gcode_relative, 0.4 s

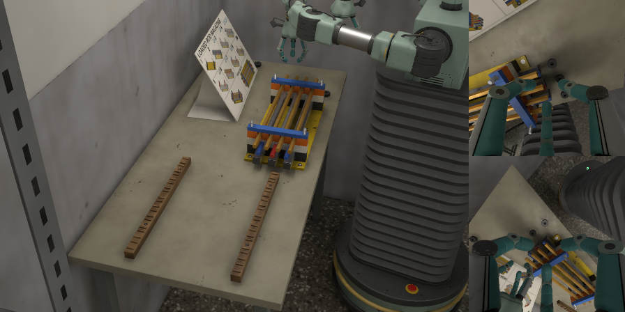R 400 -123 236, 1 0 -100, -48 88 0, 47, tips 0 -31 133, 27 15 133, -27 16 133. L 556 -52 152, -2 0 -100, 35 -94 -1, 42, tips 0 30 147, 25 -14 147, -25 -14 147. Base. Camera -139 1824 1119, 37 -72 -58, -89 -45 0

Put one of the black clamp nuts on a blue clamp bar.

T1 G91 G1 X0.0 Y0.0 Z0.0 A0.0 B0.0 C0.0 S46.8
T2 G91 G1 X2.9 Y-11.9 Z-67.2 A0.0 B-0.3 C1.2 S43.0
